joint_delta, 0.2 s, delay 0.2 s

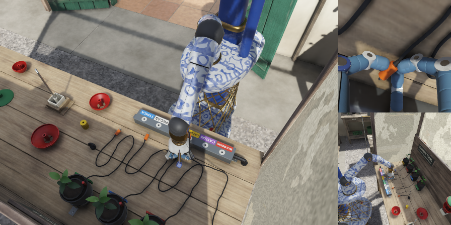R joints -32 50 -15 86 16 46 94, 550 203 800, -1 0 -100, 13 -99 0, 10, tips 0 -17 132, 9 7 131, -6 8 130. Torso joints 502. Base. Camera 903 477 1805, -41 -37 -83, -62 78 -4

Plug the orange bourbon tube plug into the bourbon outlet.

R424520384504622521424490t500509495i492494494m505493494 B500500500
